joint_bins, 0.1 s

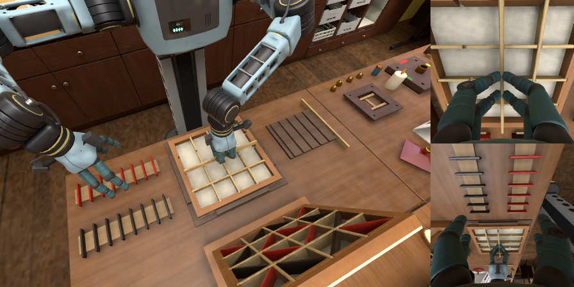R joints 123 78 -124 101 -68 81 20, 445 -354 172, 0 30 -95, -100 1 0, 112, tips 19 -66 131, 19 66 131, -19 66 131, -19 -66 131. L joints 94 -2 -112 71 -79 71 70, 468 -60 58, 0 2 -100, 100 -2 0, 0, tips 19 7 130, 19 -8 130, -19 -8 131, -19 7 130. Torso joints 680. Base. Camera 767 -214 622, -51 22 -83, 42 91 -1

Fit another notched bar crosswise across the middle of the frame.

128 128 128 128 128 128 128 255 128 128 128 128 128 128 128 128 128 128 128 128 127 127 127 127 127 127 128 0 128 128 128 128 128 128 128 128 128 128 128 128 128 128 128 128
